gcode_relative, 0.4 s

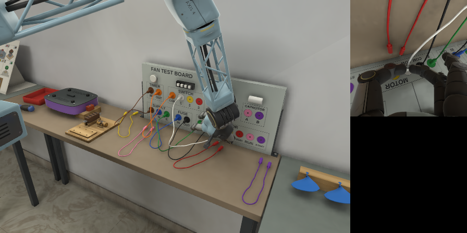R 743 -453 65, 70 16 -69, 13 93 34, 5, tips 0 -17 158, 30 93 177, 0 11 161, -30 93 177. Camera -171 -590 601, 84 29 -45, 34 -94 2

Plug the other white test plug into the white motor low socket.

G91 G1 X11.5 Y2.6 Z-1.6 A-0.1 B-0.3 C0.5 S0.0
